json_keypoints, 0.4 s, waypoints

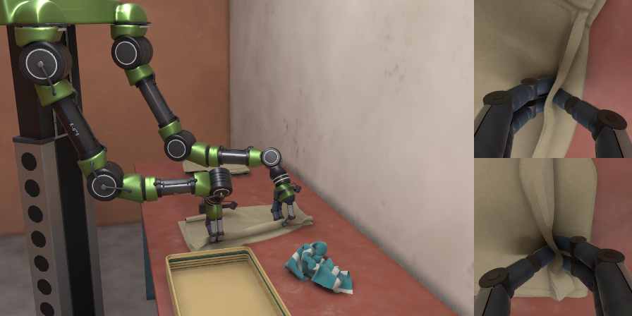R 456 57 821, 0 1 -100, 69 -73 0, 0, tips 0 -6 142, 12 8 145, -12 7 145. L 643 264 823, -2 1 -100, 84 -54 -2, 0, tips 0 6 142, 12 -6 144, -12 -6 144. Base. Camera 1051 -1324 1539, -33 90 -28, 94 35 0
{"right": {"points": [456.2, 56.0, 941.1, 449.2, 64.0, 821.2, 463.0, 49.5, 821.1], "thumb": [0.0, -6.0, 141.7], "index": [11.5, 7.5, 144.6], "middle": [-11.5, 7.4, 144.6]}, "left": {"points": [644.7, 263.4, 942.8, 651.3, 259.0, 822.6, 634.5, 269.8, 823.0], "thumb": [0.0, 6.1, 141.8], "index": [11.5, -5.9, 144.4], "middle": [-11.5, -6.2, 144.1]}, "base": [0.0, 0.0, 0.000]}

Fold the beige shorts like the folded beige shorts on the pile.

{"right": {"points": [469.6, 35.5, 955.1, 455.7, 53.2, 836.8, 469.9, 38.3, 834.7], "thumb": [0.0, 8.1, 134.4], "index": [11.5, -5.1, 139.2], "middle": [-11.5, -5.2, 138.9]}, "left": {"points": [660.0, 242.8, 954.1, 657.8, 251.4, 834.0, 641.0, 262.0, 836.7], "thumb": [0.0, -8.9, 133.8], "index": [11.5, 7.0, 138.4], "middle": [-11.5, 5.6, 138.8]}, "base": [0.1, -0.1, 0.000]}
